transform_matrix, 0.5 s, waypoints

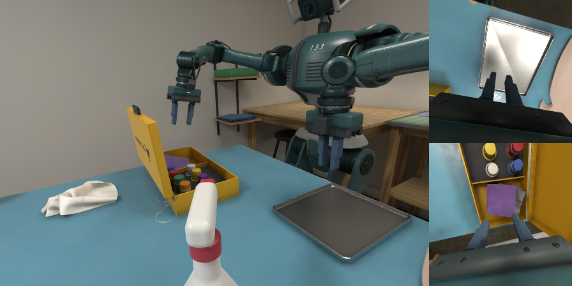R 578 -111 188, 20 -2 -98, 97 17 20, 49. L 350 325 126, 0 1 -100, -5 100 1, 20. Base. Camera 792 668 338, -38 -88 -29, -91 41 -6
right matrix: -0.161 0.966 0.202 0.578 0.985 0.169 -0.020 -0.111 -0.053 0.196 -0.979 0.188; gripper: 0.049
left matrix: -0.999 -0.052 0.004 0.350 -0.052 0.999 0.014 0.325 -0.004 0.014 -1.000 0.126; gripper: 0.020
base: 0.000 0.000 0.000

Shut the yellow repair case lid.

right matrix: -0.544 0.678 0.494 0.602 0.764 0.644 -0.041 -0.083 -0.346 0.355 -0.868 0.229; gripper: 0.101
